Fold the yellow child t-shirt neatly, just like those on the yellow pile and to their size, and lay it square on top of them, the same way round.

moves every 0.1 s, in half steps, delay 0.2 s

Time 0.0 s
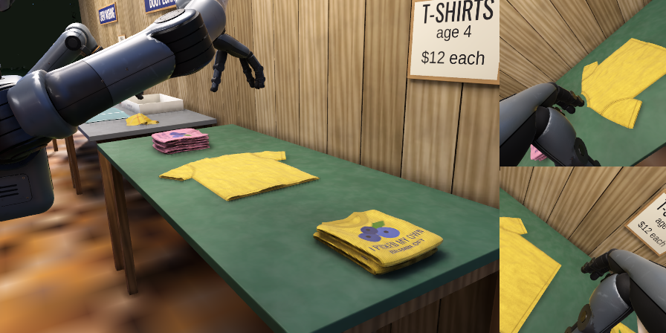C517 R488525530501600500587500549096t517487622i529606624m506607625r482607621e471498431 L392539594500600499412499452096t517513622i529394623m506393625r482393621e307550560

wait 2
R496502502503500502500
R491506508508502507500
R485510514510504510500e501504498
R479514520515504513500e501502498
R473516526521506519500e505506496
R465520528524508526500e506510494
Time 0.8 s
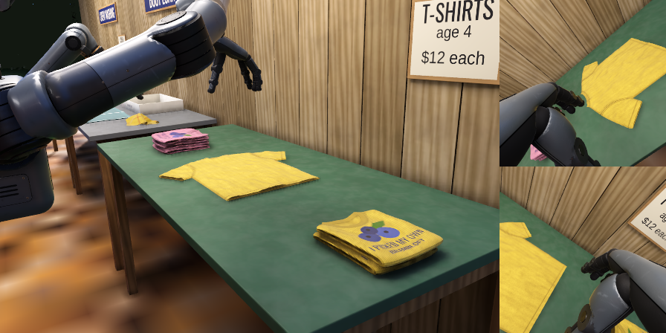C517 R485527533495600506588501547096t517487622i529606624m506607625r482607621e472498430 L392539594500600499412499452096t517513622i529394623m506393625r482393621e307550561

R459520532528510532500e507512492
R454518536531514539500e508516491
R448516537532518544500e508518493
R444514537533520551500e508518491
R440508537534524561500e509518489
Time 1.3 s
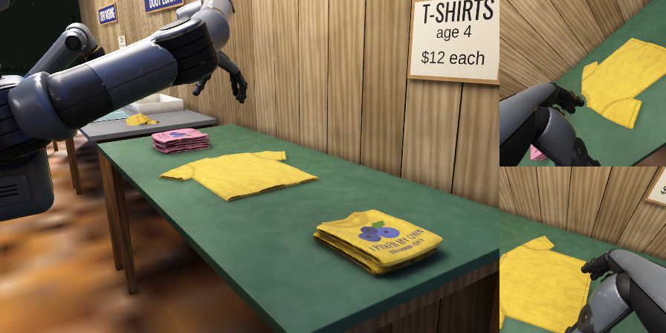C517 R473532543470590532590516540096t517487622i529606623m506607625r482607621e473501429 L392539594500600499412499452096t517513622i529394623m506393625r482393621e307549561

R441504535534530568500e509520489
R444498532532534576500e510522487
R451492529529536586500e510526487
R462486526527540594500e510526483
R474486522523546601500e509526484
